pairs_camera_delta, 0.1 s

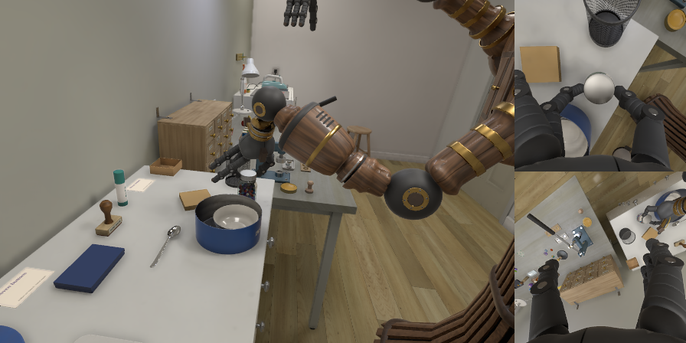R 139 -441 837, -7 91 40, -51 31 -80, 126, tips 0 -75 145, 23 74 147, 0 74 147, -23 74 147. L -22 4 793, -20 66 73, 94 -7 33, 43, tips 0 29 145, 23 -102 129, 0 -31 147, -23 -102 129. Camera 1274, 7 -91 -40

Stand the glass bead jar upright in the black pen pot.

R: position x=+0 y=+1 z=-1 rotation rx=+0.0 ry=-0.1 rz=-0.1 | L: position x=+0 y=+1 z=+0 rotation rx=+0.0 ry=+0.0 rz=+0.0 grip=-17 thumb thumb_x=+0 thumb_y=-14 thumb_z=-5 index index_x=+0 index_y=+6 index_z=+5 middle middle_x=+0 middle_y=+29 middle_z=-10 ring ring_x=+0 ring_y=+6 ring_z=+5
